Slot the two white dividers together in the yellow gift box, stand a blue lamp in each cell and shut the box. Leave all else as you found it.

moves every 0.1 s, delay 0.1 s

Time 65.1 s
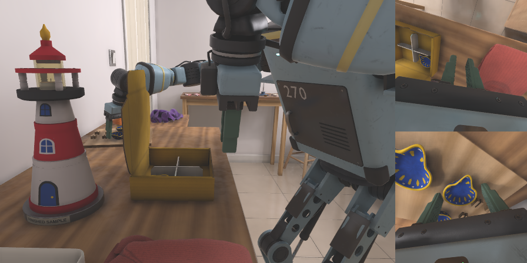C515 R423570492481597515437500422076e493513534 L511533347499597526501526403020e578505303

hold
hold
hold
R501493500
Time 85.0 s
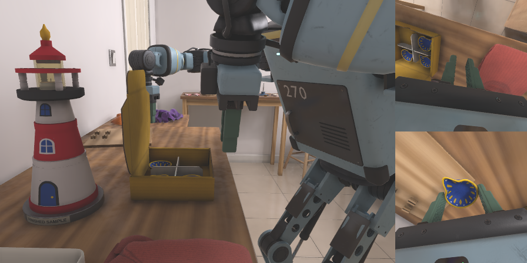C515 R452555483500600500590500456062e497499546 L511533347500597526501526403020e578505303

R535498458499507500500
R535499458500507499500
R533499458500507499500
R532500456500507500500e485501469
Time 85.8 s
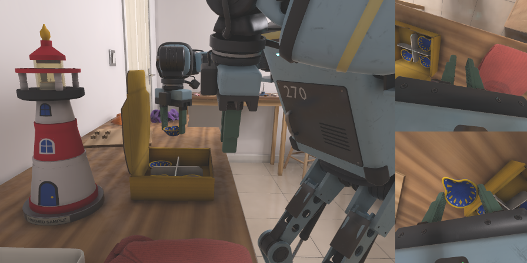C515 R482554445500600500578501437062e486502522 L511533347500597526501526403020e578505303

R524504451500507499500e492502451
R523504451500507500500
R522504455500507500500
R513503472
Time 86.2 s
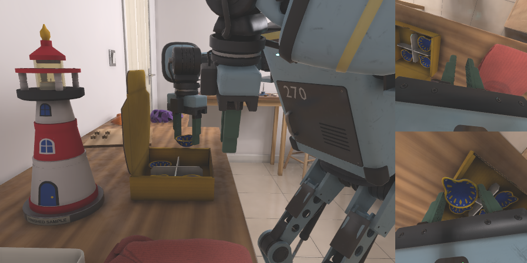C515 R493556424500600500570500429062e483504500 L511533347500597526501526403020e578505303

R504501491499501500500
hold
hold
hold
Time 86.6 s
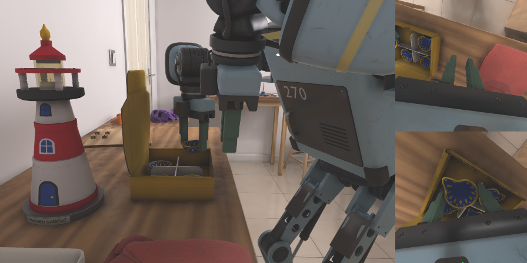C515 R497557417500600500568500426062e483505493 L511533347500597526501526403020e578505303

hold
R500512500
R500525500
R500531499
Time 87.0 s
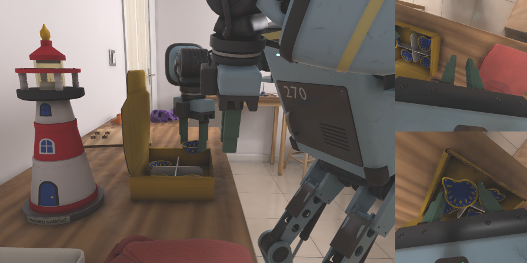C515 R497559416500600500568500426062e483506493 L511533347499597526501526403020e578505303

R500530499
R500523500
R500514501
R500506500
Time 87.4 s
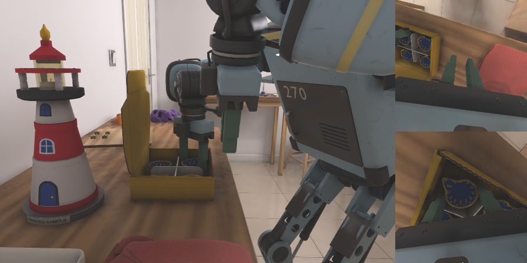C515 R497572416500600500568500426062e485513493 L511533347500597526501526403020e578505303

hold
hold
R500500500
hold
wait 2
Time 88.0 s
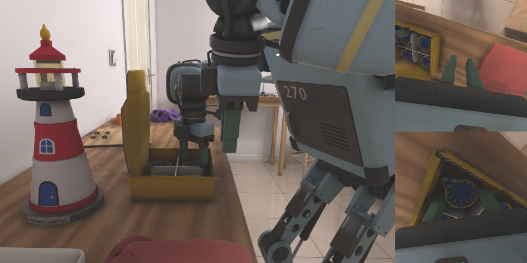C515 R497572416500600500568500426062e485513493 L511533347500597526501526403020e578505303

R500500500500500500510 L500500500500516504500
R500497500500500500506 L500500500500532508500
R500478500 L500500500500537510500
R499457500 L500500500500537511500
